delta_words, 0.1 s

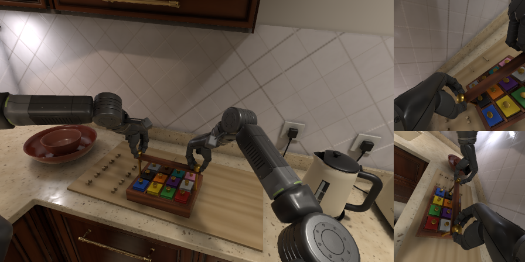R 37 422 519, 1 100 -1, -80 1 60, 16, tips 15 32 124, 24 62 125, 6 63 125, -10 40 62, -21 39 56. L -169 422 577, 0 100 0, -29 0 -96, 17, tips 16 -31 124, 24 -62 125, 7 -63 125, -9 -40 61, -21 -40 56. Base. Camera 588, 4 49 87, 100 -8 0

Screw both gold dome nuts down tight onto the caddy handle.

R up 1 near 1 cw 27 close 15t502516494i498489496m500492497r500500497l500501499 L left 1 up 1 cw 26 close 15t500484495i499509497m499509497r500500497l500500499 B500500500
